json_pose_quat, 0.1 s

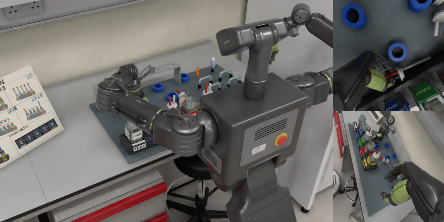R 310 -302 283, 0 1 -100, 69 72 1, 36, tips 15 22 124, 24 72 125, 6 73 125, -10 40 66, -21 39 60. L 482 116 37, -79 -14 -60, -61 6 79, 9, tips 15 -33 124, 23 -57 125, 6 -55 125, -10 -40 67, -21 -39 59. Base. Camera -669 663 1038, 70 -38 -60, -49 -87 -2
{"right": {"position": [0.310, -0.302, 0.283], "rotation": [0.000, 0.373, 0.928, 0.003], "gripper": 0.036, "thumb": [0.015, 0.022, 0.124], "index": [0.024, 0.072, 0.125], "middle": [0.006, 0.073, 0.125], "ring": [-0.010, 0.040, 0.066], "little": [-0.021, 0.039, 0.060]}, "left": {"position": [0.482, 0.116, 0.037], "rotation": [0.365, 0.636, -0.629, -0.258], "gripper": 0.009, "thumb": [0.015, -0.033, 0.124], "index": [0.023, -0.057, 0.125], "middle": [0.006, -0.055, 0.125], "ring": [-0.010, -0.040, 0.067], "little": [-0.021, -0.039, 0.059]}, "base": [0.000, 0.000, 0.000]}

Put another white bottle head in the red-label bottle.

{"right": {"index": [0.024, 0.073, 0.125]}, "left": {"position": [0.483, 0.116, 0.037], "gripper": 0.001, "thumb": [0.015, -0.037, 0.124], "index": [0.023, -0.052, 0.125], "middle": [0.006, -0.051, 0.125], "little": [-0.021, -0.039, 0.060]}}
